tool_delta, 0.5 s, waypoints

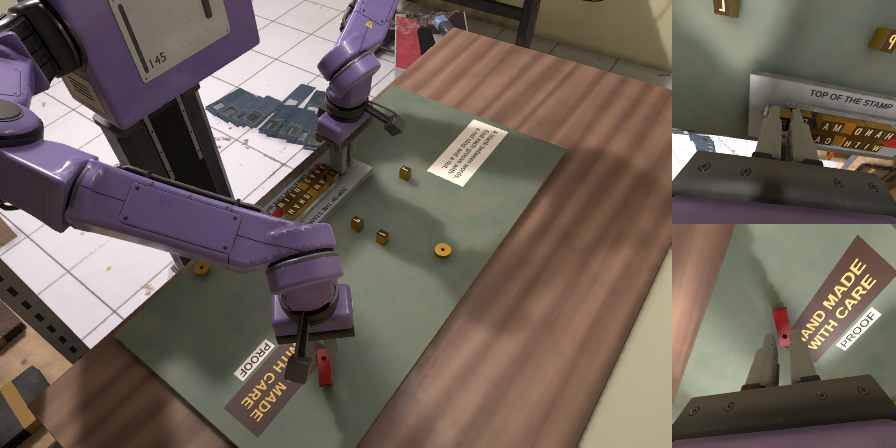R -71 632 313, 0 100 -1, -100 0 -8, 18. L -40 627 683, -12 99 9, -62 0 -79, 13. Camera 687, -6 76 65, 100 8 0

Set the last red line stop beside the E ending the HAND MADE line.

R501500499500500500500 L500501508500514500493
